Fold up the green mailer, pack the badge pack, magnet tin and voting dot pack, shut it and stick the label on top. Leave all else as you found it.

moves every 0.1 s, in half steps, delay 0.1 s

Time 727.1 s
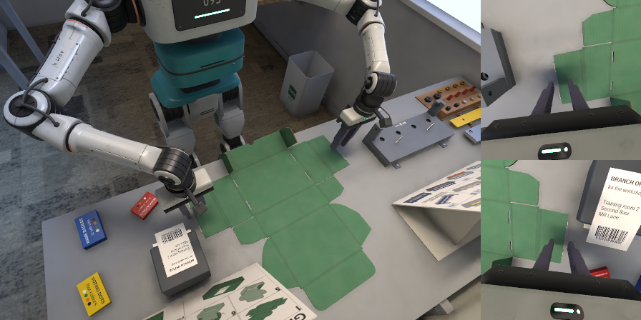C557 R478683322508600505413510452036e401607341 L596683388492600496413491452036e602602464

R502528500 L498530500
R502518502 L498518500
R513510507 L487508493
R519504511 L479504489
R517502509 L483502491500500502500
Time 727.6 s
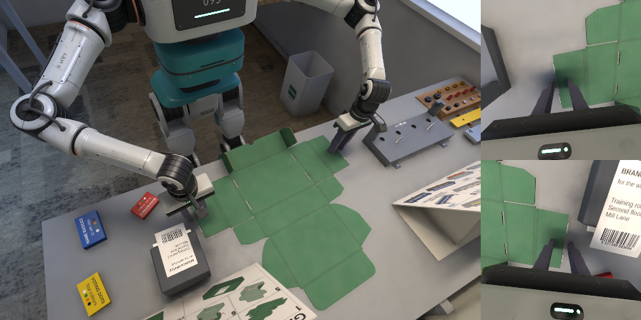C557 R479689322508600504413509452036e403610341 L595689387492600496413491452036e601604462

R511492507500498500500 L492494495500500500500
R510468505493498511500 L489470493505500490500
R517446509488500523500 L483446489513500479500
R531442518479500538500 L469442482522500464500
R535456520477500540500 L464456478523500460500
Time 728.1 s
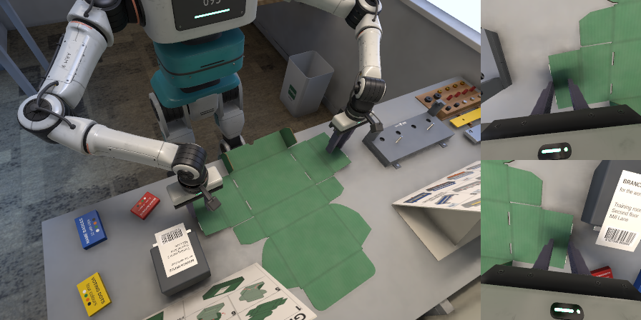C557 R481683324498600499413498452037e409607339 L593683386502600501413502451037e601602458

R515490507496500506500 L485490491503502492500
R489524493516498471500 L510524505484502529500
R475536486523500458500 L523536516477500542500
R477534488521500462500 L523536512477500538500
R471528482514500473500 L531528516484500525500
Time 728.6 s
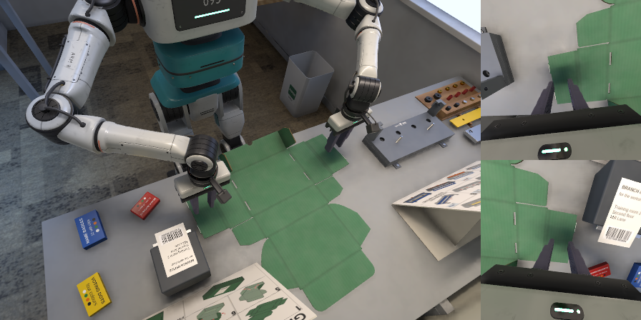C557 R482682324499600499413499451036e410607339 L591682385501600501413501451036e601602458

R464520478507500485500 L535518520491500515500
R479516487503500492500 L521514513
R500514500504500496500 L500516502498500504500
R521510513 L481510487
R531498518502500496500 L471498482496500504500
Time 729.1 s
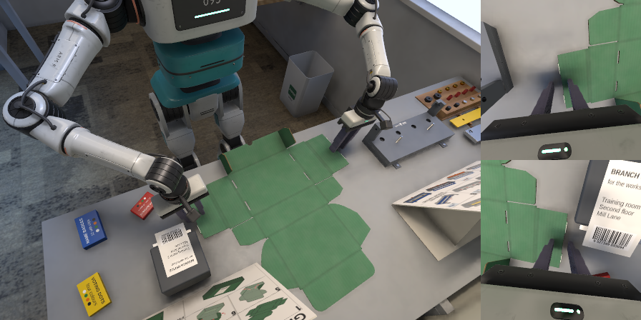C557 R477688321514599508414516452036e400610342 L596688388486599493414484452036e601604465

R525476516511500479500 L471476484487500521500
R519454511521500462500 L479456491481498537500
R527446516525500456500 L471446484475500544500
R538454523523500458489 L460456477475502542489
R533484520516500473500 L467486480484502527500
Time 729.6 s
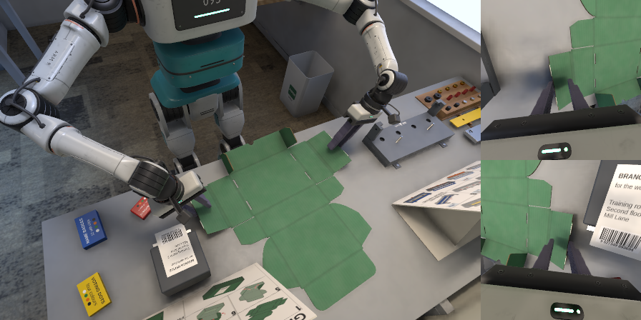C557 R483680325535592519420540455036e393610345 L591680385465592481420460455036e602604471

R521510511507500487500 L479510487495500512500
R510514505 L489512493498500504500
R504506502500500498474 L496506498500500500474
R500500500500500500500
hold
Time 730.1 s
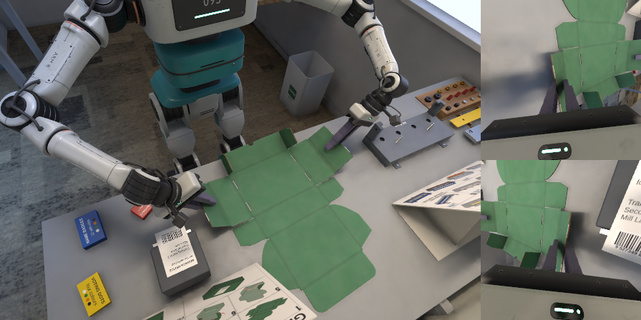C557 R488679328547584526427554459007e392613346 L585679382453585475426447459008e601607471

hold
R494496496497500508500 L506496504503500492500
R506476504486500527500e530470478 L494474498514500475500
R519454511477500542500 L483454489523500458500
R531442516475500544500 L471444480523502456500e504456440
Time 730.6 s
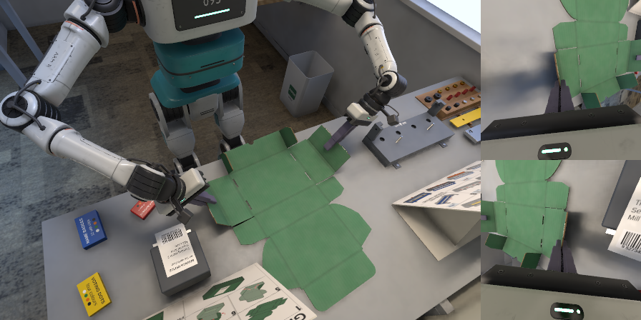C557 R490677329541588523423547457002e394610345 L584677381459589478423454456002e602605470

R540448523481500537500 L460446475522502464500e497462424
R550454529482500535500 L450452471520502467500e485474409
R556462532480500535500 L444462468520502467500e475476396
R561474534482500533500 L439474464516502467500
R556484532486500527500 L442484468514502473500
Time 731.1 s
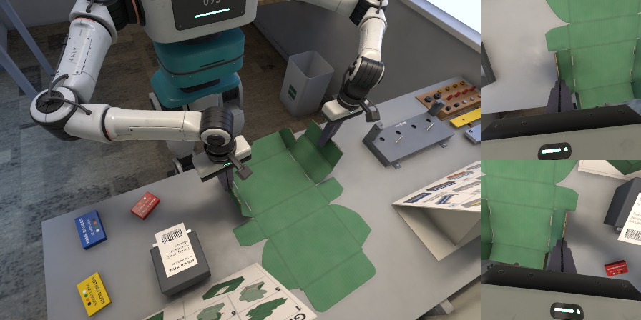C557 R503663336502600500413501451002e430598337 L571663374498600500413499451002e597594441

R534492522 L462494479
R511498507500500502500 L485502493500502498500
hold
R502500502502502500528 L496506498498500502528
hold
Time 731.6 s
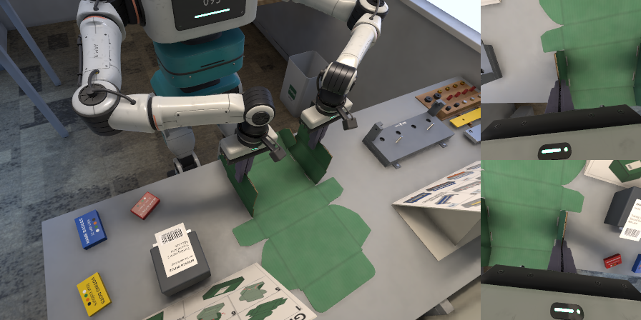C557 R509662339493600495413491451002e439597338 L565661370508600505413510451002e593593434

L498506500
hold
hold
R500500500500500500500
R494494494504500494500 L506492504496502506500
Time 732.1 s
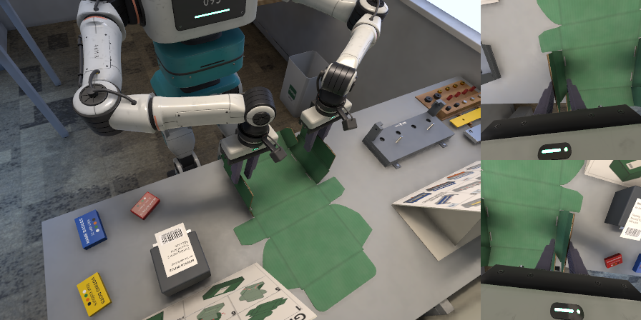C557 R509661339493600495413491452030e439597339 L565662370508600505413509451030e593594435

R468466478516500473500 L533466516484502527500
R443442460529500452506 L562442528473500548506
R437446436530500446500 L586446522470500554500
R454466417525500456511 L594468497475500546511
R501498406509500487500 L581498450493500515500
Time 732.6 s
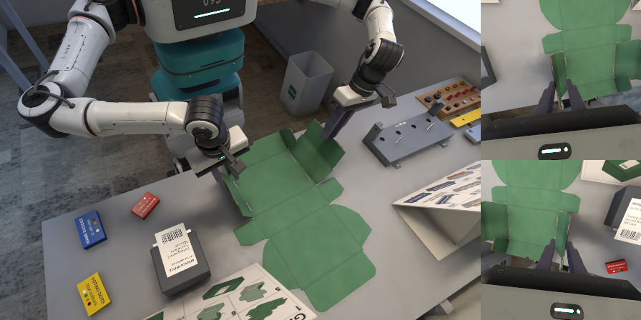C557 R498651328526596513416529454032e407599338 L580651374474596486417471453032e602595459

R547526406491500517503 L558524410509500483503
R568548419482500531500 L535548399518500469500
R566564435480500533500 L522564410518498467500
R545588461486500523500 L510588441512500475500
R523608482491500509500 L502608472505500486500
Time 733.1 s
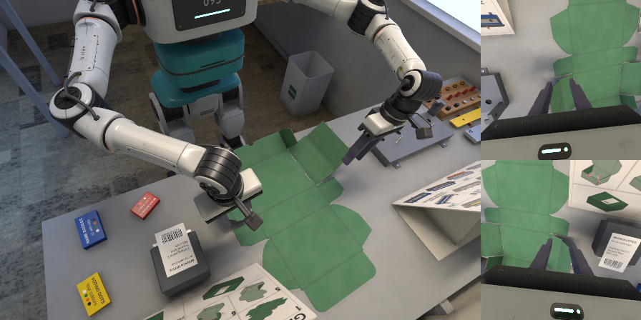C557 R510662307511599508414513452044e439599339 L591662353487599494414486452044e590596430

R510604495494500502500 L499606488
R506582500 L498582494
R504546500 L498544496
L500514498
hold
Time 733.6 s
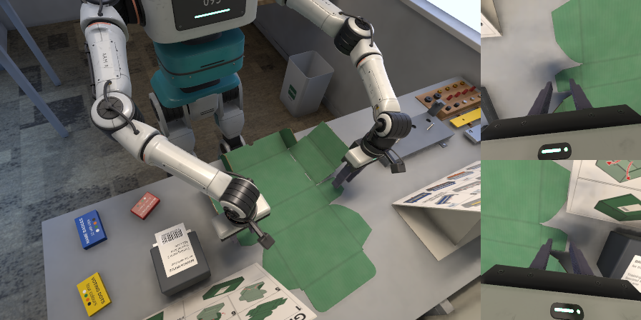C557 R512683306509600505413510451044e442606341 L592683350491599496413490451044e586604426

hold
R502502496 L500518498
R501506492 L498532496
R502518494 L498530496
R500528498 L500518498
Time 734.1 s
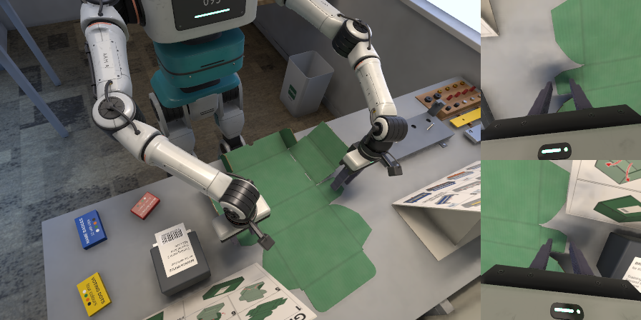C557 R512683305509600505413510451044e443606342 L591686350491600496413490451044e585606426

R498526500
R500518502 L498504498
R510510505 L489504493
R521506509 L481506489
R519502509 L481504491
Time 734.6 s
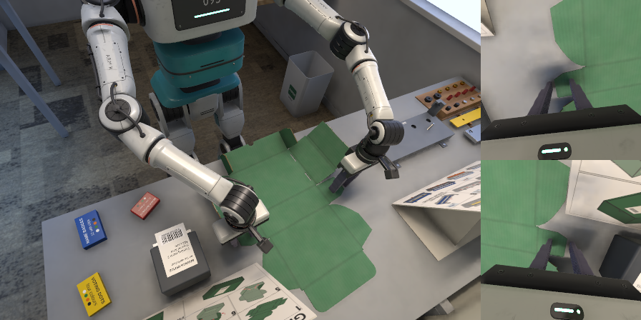C557 R512689305508600505413509451045e445609343 L591688349492600496413491451044e583607425

R510494505500500500500 L487496493500500500500
R508472505495500508500 L487474493505500492500
R517448509487498521500 L481450489511500481500
R529446518480498533500 L469446484518500469500
R533460520479500538500 L467458480522500464500
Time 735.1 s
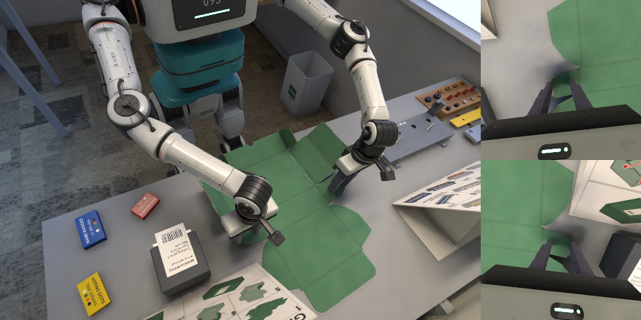C557 R515683306499600499413499451045e451605344 L588683348501600501413501450045e582603421

R517490511495500510500 L483488489507502489500
R496518498512498477500 L504518502488502523500
R485538491523500460500 L513538507479500538500
R487538493523500460500 L513538507477500540500
R479528489518500471500 L521528513482502529500
